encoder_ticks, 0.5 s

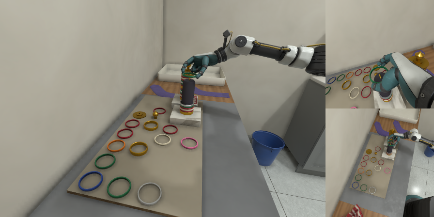R joints 15 72 82 93 -40 33, 549 -563 246, 49 59 -64, 82 -57 10, 61, tips 15 8 124, 24 82 126, 7 87 125, -10 41 61, -21 40 55. Torso joints 338. Base. Camera 577 180 438, 11 -88 -45, -99 -14 2
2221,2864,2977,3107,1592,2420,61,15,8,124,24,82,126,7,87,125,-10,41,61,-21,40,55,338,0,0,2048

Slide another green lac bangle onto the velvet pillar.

2213,2818,2950,3098,1607,2372,46,15,11,124,24,82,126,7,84,125,-10,41,61,-21,40,55,338,0,0,2048
